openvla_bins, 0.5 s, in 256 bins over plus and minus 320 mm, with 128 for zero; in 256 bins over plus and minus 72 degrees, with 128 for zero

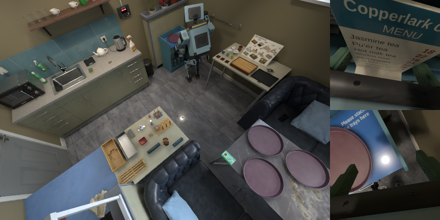R 445 -1808 2406, 1 24 97, 93 -35 8, 110. L 370 -1323 2801, -38 -29 88, 84 -51 19, 100. Base. Camera 2222, -10 -49 -86

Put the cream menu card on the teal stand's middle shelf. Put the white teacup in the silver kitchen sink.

128 128 128 128 128 128 254 115 112 141 128 128 128 220 128 128 128
